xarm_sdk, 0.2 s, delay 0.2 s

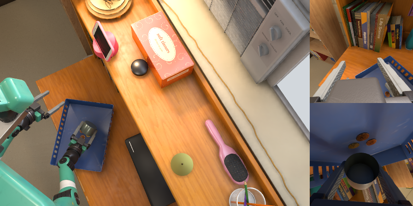R 331 57 52, 83 26 -50, -8 93 35, 70. L 335 200 268, 84 0 -54, 0 -100 0, 80. Base. Camera 241 -416 1550, 25 17 -95, 57 -82 0
right.set_servo_cartesian([330.7, 56.8, 52.4, 144.7, 52.5, 155.8])
right.set_gripper_position(743)
left.set_servo_cartesian([335.5, 199.9, 268.0, -180.0, -57.3, 0.0])
left.set_gripper_position(850)
base.move(0.0, 0.0, 0.0)

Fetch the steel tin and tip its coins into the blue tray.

right.set_servo_cartesian([330.6, 56.7, 63.2, 151.6, 62.0, 166.0])
right.set_gripper_position(637)
left.set_servo_cartesian([335.5, 199.8, 268.1, -180.0, -57.3, -0.1])
base.move(0.0, -0.2, 0.0)
